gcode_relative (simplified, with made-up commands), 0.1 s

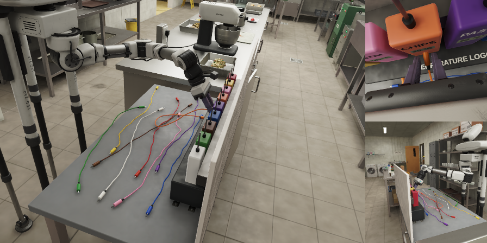R 861 84 167, 56 1 -83, 0 -100 -1, 23. Base. Camera 1002 -885 717, -22 81 -55, 95 31 9

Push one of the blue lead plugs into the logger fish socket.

G91 G1 X-2.7 Y-2.3 Z3.8
